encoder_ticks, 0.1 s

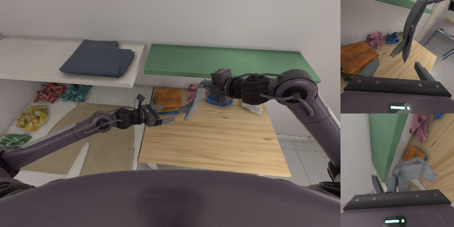R joints 20 57 -14 133 -60 -28 -1, 504 -144 375, 68 45 -58, -48 -32 -82, 6. L joints 28 57 -60 118 -19 -4 -115, 452 19 234, 40 -80 -43, -81 -54 24, 100. Torso joints 860. Base. Head 0 58. Camera 124 0 757, 53 0 -85, 0 -100 0
2278,2700,1891,3557,1369,1732,2038,6,2367,2702,1360,3385,1837,1999,743,100,860,0,0,2048,2047,2708

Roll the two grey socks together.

2278,2700,1891,3557,1369,1732,2037,7,2390,2691,1350,3382,1814,1995,696,100,860,0,0,2048,2047,2708
